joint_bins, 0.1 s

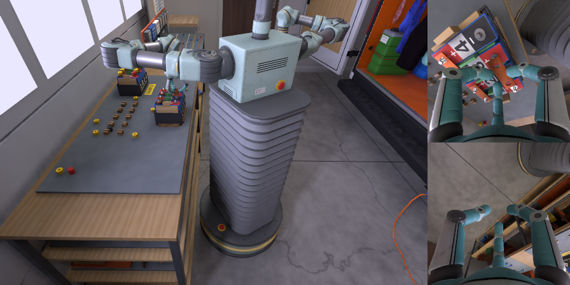R joints 121 85 -109 125 -123 121 108, 328 -422 232, 0 0 -100, 33 94 0, 34, tips 0 -25 146, 22 12 147, -22 12 147. L joints 96 55 -99 133 -122 102 -75, 366 236 160, 0 0 -100, -50 -86 0, 23, tips 0 23 133, 14 -10 131, -14 -10 131. Torso joints 378. Base. Camera -691 615 729, 67 -39 -64, -50 -87 1

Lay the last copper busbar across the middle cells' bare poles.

128 128 128 128 128 128 128 62 128 128 128 128 128 128 128 128 128 128 128 128 128 128 128 128 15 128 128 128 128 128 128 128 128 128 128 128 128 128
